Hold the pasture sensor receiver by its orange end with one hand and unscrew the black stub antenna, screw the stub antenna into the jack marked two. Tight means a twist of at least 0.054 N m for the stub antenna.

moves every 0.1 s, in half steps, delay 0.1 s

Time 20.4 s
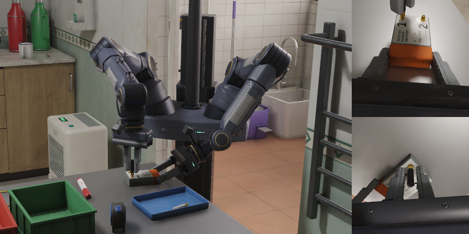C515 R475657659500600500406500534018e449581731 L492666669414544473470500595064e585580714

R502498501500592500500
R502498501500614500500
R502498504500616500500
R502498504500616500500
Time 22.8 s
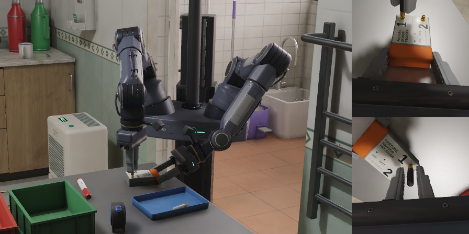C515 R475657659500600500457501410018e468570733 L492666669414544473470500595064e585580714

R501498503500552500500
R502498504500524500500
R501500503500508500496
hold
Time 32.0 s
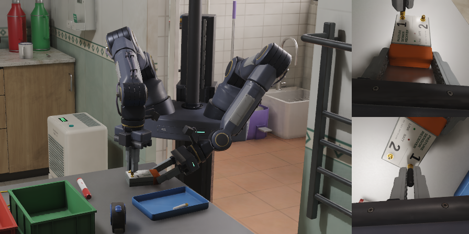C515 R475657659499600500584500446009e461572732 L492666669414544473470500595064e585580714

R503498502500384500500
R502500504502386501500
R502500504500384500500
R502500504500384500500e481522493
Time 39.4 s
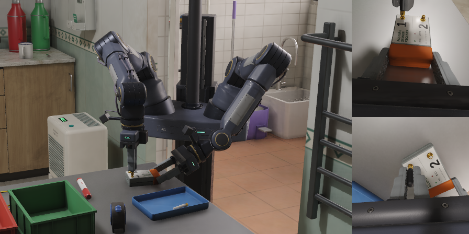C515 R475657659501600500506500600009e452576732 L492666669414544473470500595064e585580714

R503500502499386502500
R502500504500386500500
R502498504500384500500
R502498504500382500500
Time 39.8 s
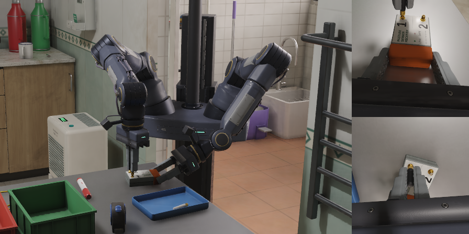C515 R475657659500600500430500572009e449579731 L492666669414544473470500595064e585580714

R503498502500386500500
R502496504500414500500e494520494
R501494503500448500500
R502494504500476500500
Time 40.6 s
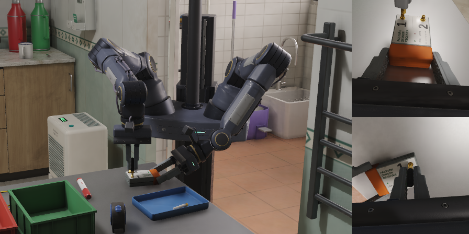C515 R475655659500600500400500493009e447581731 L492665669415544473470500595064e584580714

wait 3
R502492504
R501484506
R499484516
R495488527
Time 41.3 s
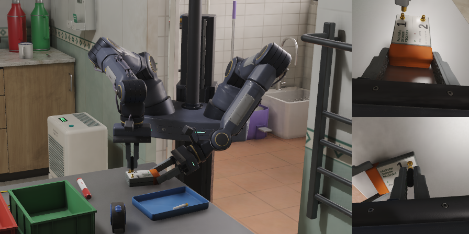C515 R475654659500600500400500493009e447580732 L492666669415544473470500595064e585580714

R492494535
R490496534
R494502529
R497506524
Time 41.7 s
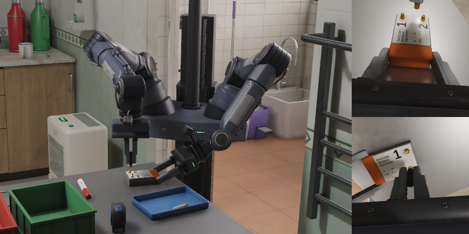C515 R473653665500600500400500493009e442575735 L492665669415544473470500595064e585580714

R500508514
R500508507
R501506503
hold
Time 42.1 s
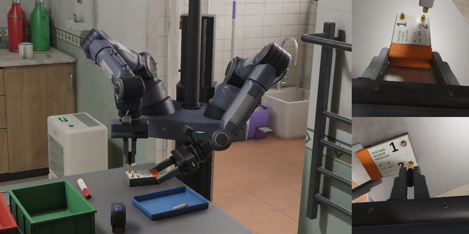C515 R473654668500600500400500493009e440574737 L492666669415544473470500595064e585580714

hold
hold
R502502501
R503504499
R502506501
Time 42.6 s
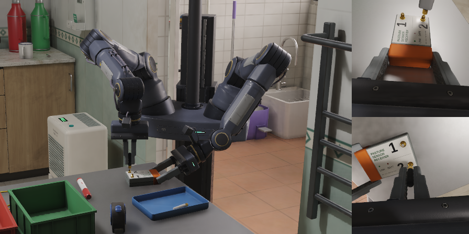C515 R473655668500600500400500493009e440575737 L492666669415544473470500595064e585580714

R502506501
R501506503
R502504501
hold
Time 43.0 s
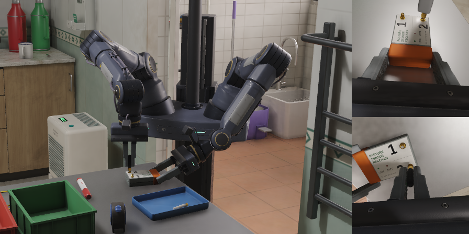C515 R472657668500600500400500493009e440576736 L492666669415544473470500595064e585580714

hold
R502500501500546500500
R502500501500592500500
R502500501499616502500
R501500503499618502500e513492499
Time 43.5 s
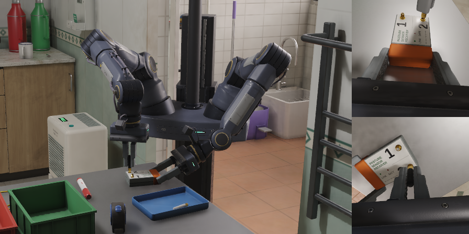C515 R472657668501600501403501524009e441574736 L492665669415544473470500595064e584580714

R502500504500618500500
R501500503500618500500
R503500502500616500500
R503500502499616502500
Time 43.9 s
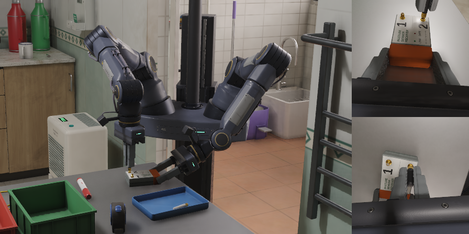C515 R472657668501600500453500588009e444571737 L492666669415544473470500595064e584580714

R503500502499616502500
R503500502500618500500
R502500501500618500500
R502500501500616500500
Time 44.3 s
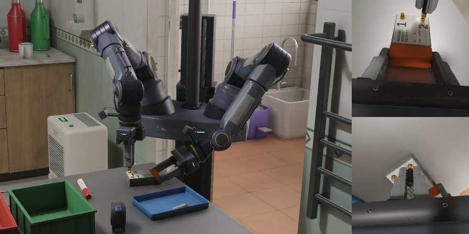C515 R472657668500600500535500594009e448567737 L492666669415544473470500595064e585580714

R502500501500616500500e519498496
R502500504500614500500
R502500504499616502500
R503500502499614502500
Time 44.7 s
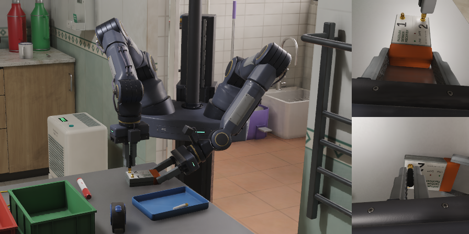C515 R472657668500600500593500537009e453565737 L492665669415544473470500595064e584580714

R502500501500616500500
R502500501500616500500
R502500501500616500500
R503500502500618500500
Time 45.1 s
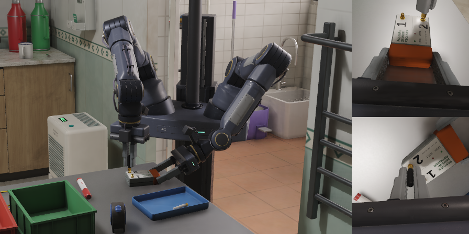C515 R472657668500600500590500457009e459563737 L492666669415544473470500595064e584580714

R503500502500616500500
R503500502500616500500e522504495
R503500502500618500500
R502500501500616500500
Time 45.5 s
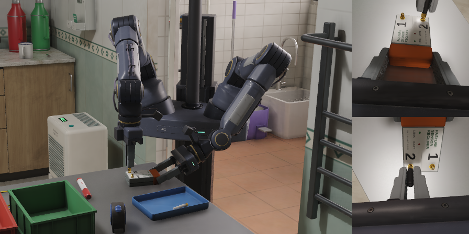C515 R473657668500600500528500404009e464561738 L492665669415544473470500595064e584580714

R501500503500618500500
R501500503500610500509
R502500501500584500500
R503500502500554500500
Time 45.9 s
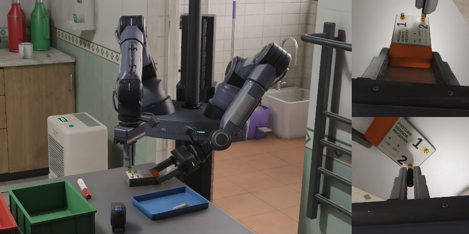C515 R472657668500600500449501414009e470561738 L492665669415544473470500595064e584580714

R503500502499524502500
R502498501499508502500
R501498503
R501498503
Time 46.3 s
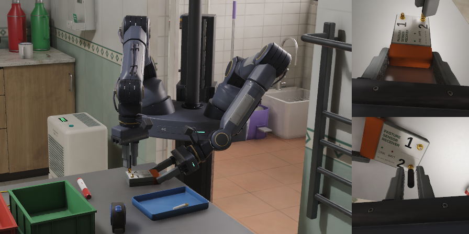C515 R473657668500600500429500429018e472561738 L492666669415544473470500595064e584580714

hold
hold
R502498501500452500500
R502500501500406500500
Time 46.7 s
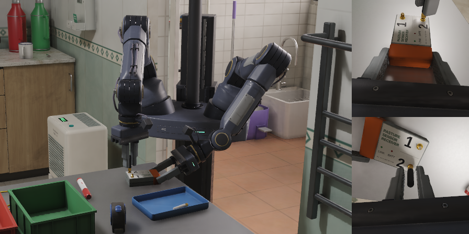C515 R473657668500600500431500427018e472561738 L492666669415544473470500595064e584580714

R501500503500386500500
R502498504500384500500
R503498502500384500500
R502498501500384500500
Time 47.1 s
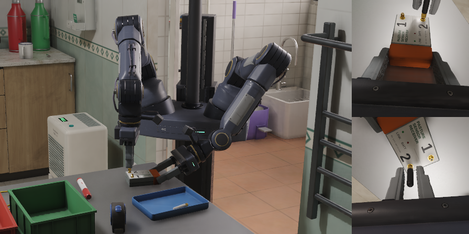C515 R473657668500600500516500401018e465561738 L492666669415544473470500595064e584580714

R502498501500384500500
R501498503500384500500
R502500504500386500500e467518493
R502500504500384500500
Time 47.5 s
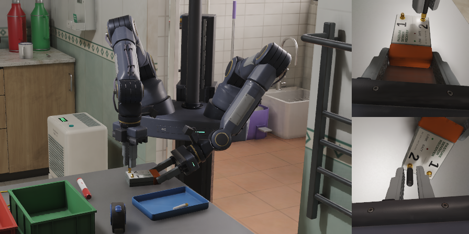C515 R472657668500600500578500437018e461562737 L492666669415544473470500595064e584580714

R502500501500382500500
R502498501500384500500
R503500502499386502500
R502500504499384502500
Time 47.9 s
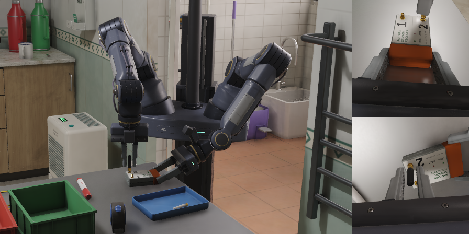C515 R472657668500600500599500516018e455564737 L492666669415544473470500595064e584580714

R502498504500386500500
R502498501500386500500
R502500501500382500500
R503500502500382500500
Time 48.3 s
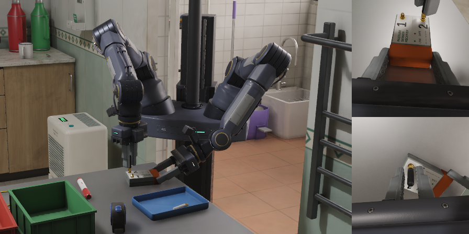C515 R473657668500600500555500583018e450566737 L492666669415544473470500595064e584580714

R502498504500384500500
R503498502500382500500e478526493
R501500503499384502500
R502500501500384500500
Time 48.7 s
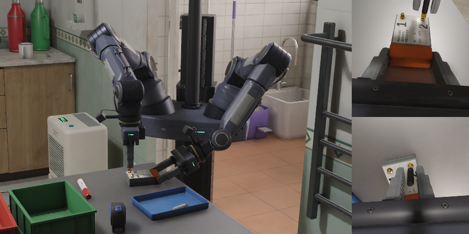C515 R473657668501600500474500597018e446570737 L492665669415544473470500595064e584580714

R503498502500384500500
R502498501500390500495
R501498503500416500500
R502500504500446500500
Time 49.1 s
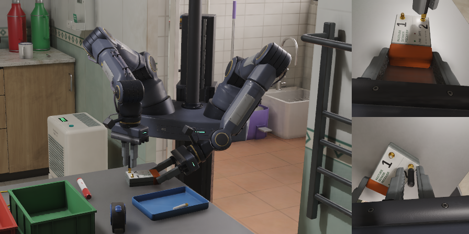C515 R472657668500600501413500549018e442573736 L492666669415544473470500595064e585580714

R503500502498476499500
hold
R502498501500500500496
hold
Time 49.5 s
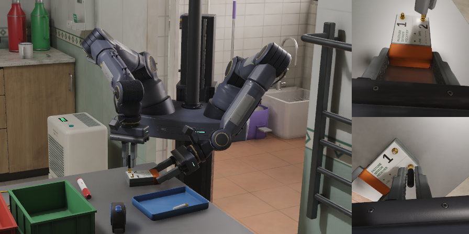C515 R472657668501600500406501534009e441574736 L492665669415544473470500595064e585580714

R503498502500500500497
hold
hold
R503498502500546500500
R503498502500592500500e511498497
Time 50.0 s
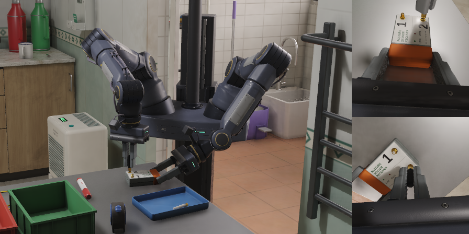C515 R473657668501600500406500534009e441574736 L492665669415544473470500595064e585580714

R503498502499614502500
R501498503500616500500
R501498503500616500500
R501498503500616500500
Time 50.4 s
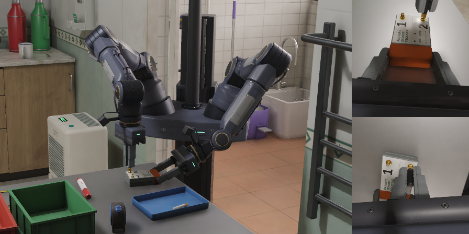C515 R472657668501600500463500593009e445570737 L492665669414544473470500595064e585580714

R503498502500616500500
R503498502500618500500
R503498502500616500500
R503498502500616500500e518496497
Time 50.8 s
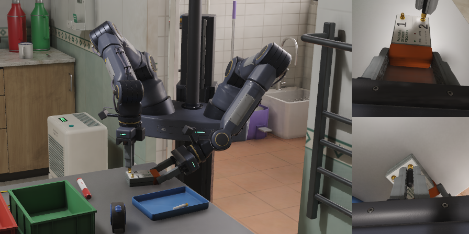C515 R472657668500600500534500594009e448568737 L492666669415544473470500595064e585580714

R503498502500614500500
R502498501500614500500
R502498501500618500500
R503498502500616500500
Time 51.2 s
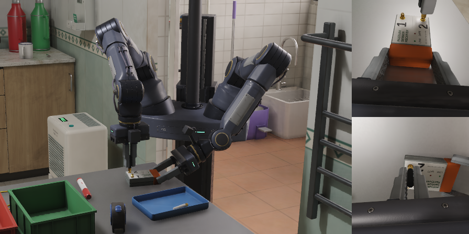C515 R472657668500600500593500537009e453565737 L492665669415544473470500595064e585580714

R502498504500616500500
R503498502500616500500
R502498501500616500500
R502498501500616500500
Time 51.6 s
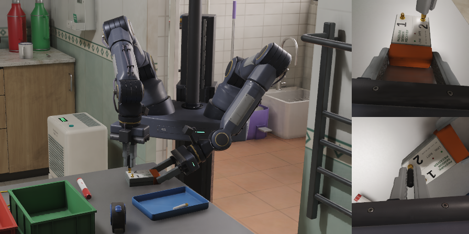C515 R473657668500600500590500457009e458563737 L492665669414544473470500595064e585580714

R503498502500614500500
R503498502500616500500e522504495
R503498502500616500500
R501498503500614500500
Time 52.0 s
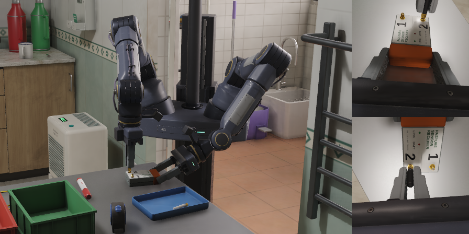C515 R473657668500600500517500401009e465561738 L492665669415544473470500595064e585580714

R502498501500614500500
R502498501500612500509
R503498502499584502500
R502498504499554502500
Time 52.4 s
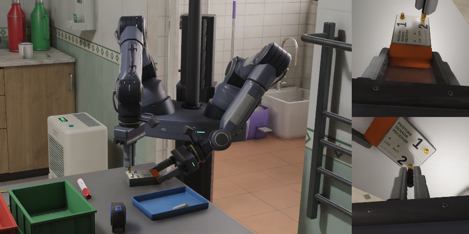C515 R472657668500600501449501414009e470561738 L492665669415544473470500595064e584580714

R502498504500524500500
hold
hold
hold
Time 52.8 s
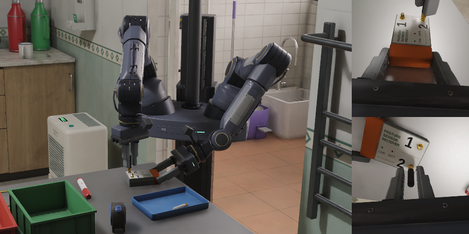C515 R473657668500600500429501429018e472561738 L492666669415544473470500595064e584580714

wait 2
R502500501500454500500
R502498501500408500500
R501498503500386500500
R501498503500384500500
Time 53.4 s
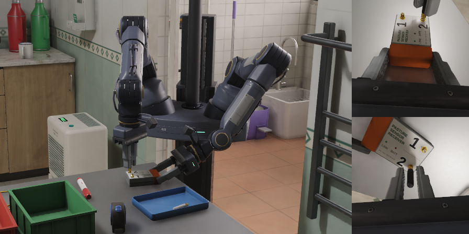C515 R473657668500600501455501411018e470561738 L492666669415544473470500595064e584580714

R501500503500384500500
R502498501500382500500
R503498502500384500500
R503498502500386500500e465516495
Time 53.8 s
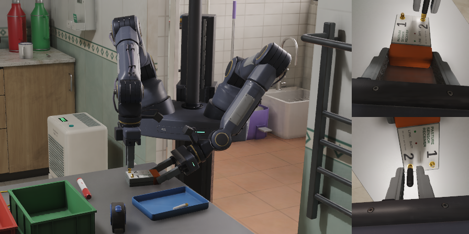C515 R473657668500600500537501407018e464562737 L492666669415544473470500595064e585580714

R502498504500384500500
R501500503500382500500
R502500501500386500500
R502500501500384500500
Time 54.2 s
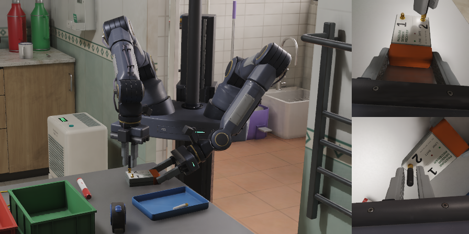C515 R473657668500600500593500464018e457563737 L492666669415544473470500595064e585580714

R503498502500382500500
R502500504500384500500
R502500504500384500500
R502500501500382500500
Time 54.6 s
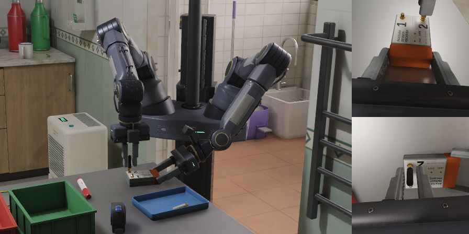C515 R473657668500600500590500544018e452565737 L492666669415544473470500595064e585580714

R502498501500382500500
R503498502500384500500
R503498502500386500500
R502498504500384500500
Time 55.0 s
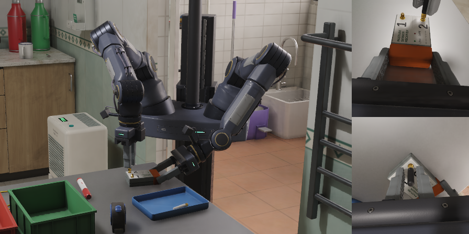C515 R473657668500600500526500596018e448568737 L492666669415544473470500595064e585580714

R501500503500384500500e477526495
R503500502498382499500
R502500501500384500500
R502498501500388500495
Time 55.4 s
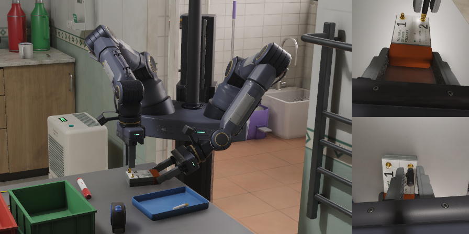C515 R473657668501600500447500585018e443572736 L492665669415544473470500595064e585580714

R503498502500416500500
R502498504498446499500
R501500503500474500496
hold
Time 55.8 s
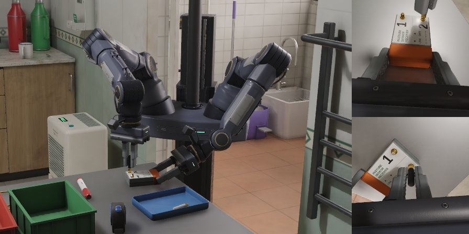C515 R473657668501600500407500538013e441574736 L492666669415544473470500595064e585580714

R503498502500500500497
hold
hold
hold
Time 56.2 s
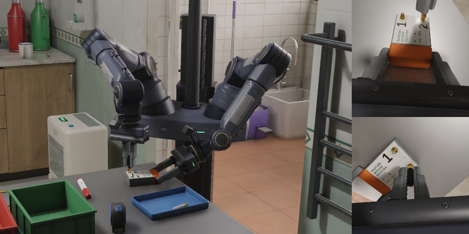C515 R473657668501600501406500534009e441574736 L492666669415544473470500595064e585580714

R503498502499546502500
R503498502499592502500
R502500501500616500500e514496497
R502500501500618500500
